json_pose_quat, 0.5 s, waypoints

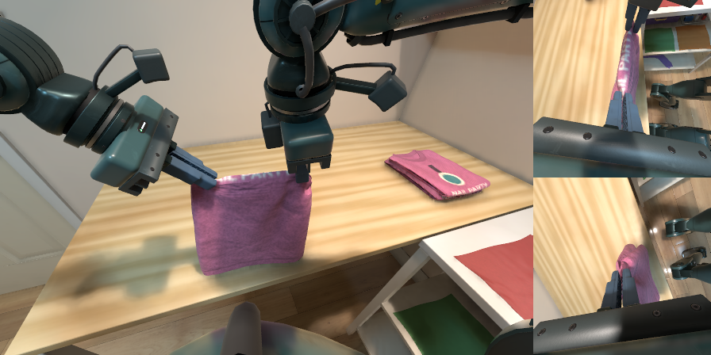R 353 -86 1018, 24 -18 -95, -97 2 -25, 5. L 350 62 1019, 18 -63 -76, -97 1 -24, 4. Base. Camera 115 -8 1204, 78 -7 -63, -9 -100 0
{"right": {"position": [0.353, -0.086, 1.018], "rotation": [0.023, -0.683, 0.714, -0.151], "gripper": 0.005}, "left": {"position": [0.350, 0.062, 1.019], "rotation": [0.154, 0.630, -0.694, 0.311], "gripper": 0.004}, "base": [0.000, 0.000, 0.000]}

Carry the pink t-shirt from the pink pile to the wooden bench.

{"right": {"position": [0.497, -0.089, 0.877], "rotation": [-0.030, -0.695, 0.711, -0.097], "gripper": 0.000}, "left": {"position": [0.495, 0.058, 0.879], "rotation": [0.193, 0.656, -0.685, 0.253], "gripper": 0.000}}
